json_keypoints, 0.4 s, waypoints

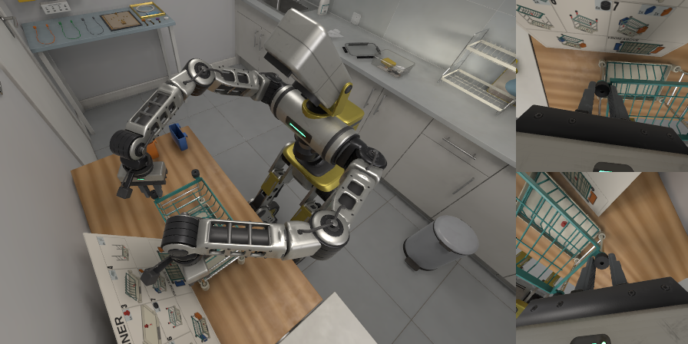R 576 -114 218, 0 0 -100, 86 -52 0, 25. L 576 155 218, 0 0 -100, -17 -99 0, 24. Base. Camera 590 359 852, -41 -45 -79, -80 60 7
{"right": {"points": [575.6, -114.1, 338.2, 556.7, -102.8, 218.2, 594.9, -125.9, 218.3]}, "left": {"points": [575.9, 154.7, 337.6, 572.1, 133.3, 217.6, 579.6, 176.7, 217.7]}, "base": [0.0, 0.0, 0.000]}

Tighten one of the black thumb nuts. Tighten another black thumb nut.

{"right": {"points": [577.0, -114.3, 337.3, 552.6, -100.2, 217.5, 599.4, -128.6, 217.1]}, "left": {"points": [576.0, 154.8, 337.7, 571.3, 127.9, 217.7, 580.6, 182.1, 217.8]}}
